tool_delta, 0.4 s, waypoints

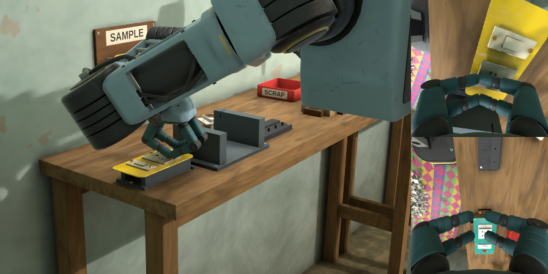R 261 291 1483, 0 100 0, -79 0 62, 14, tips 19 -15 109, 19 15 109, -19 15 109, -19 -15 110. L -56 403 1125, 4 99 10, -93 0 36, 0, tips 19 6 109, 19 -7 109, -19 -5 108, -19 5 108. Base. Camera 434, 0 31 95, 100 0 0

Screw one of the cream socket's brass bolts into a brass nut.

R500500500500500500499t500500500i500500500m500500500r500500500 L511482499514500630500t500488490i500518484m500516485r500484485 B500500500
